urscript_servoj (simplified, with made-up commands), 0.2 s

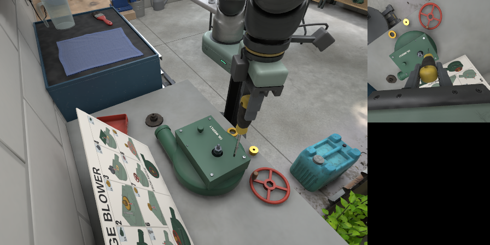R joints -57 49 -8 45 6 85 -103, 438 548 326, 1 2 -100, 43 90 2, 32. Torso joints 584. Camera 704 757 629, -32 -59 -74, -87 50 -2
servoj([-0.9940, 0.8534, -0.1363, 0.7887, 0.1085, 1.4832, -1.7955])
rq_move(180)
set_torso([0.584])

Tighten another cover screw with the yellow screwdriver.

servoj([-0.9902, 0.8128, -0.0434, 0.8621, 0.0374, 1.4595, -2.1813])
rq_move(255)
